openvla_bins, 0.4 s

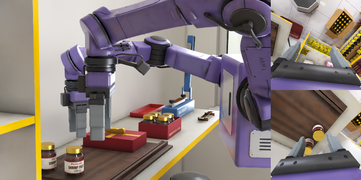R -172 121 1341, 0 99 14, 38 13 -91, 68. L -73 82 954, -1 99 14, -7 14 -99, 94. Base. Camera 1290, 1 -99 -14

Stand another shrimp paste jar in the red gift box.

125 134 124 128 128 128 186 128 128 128 128 128 128 255 128 128 128
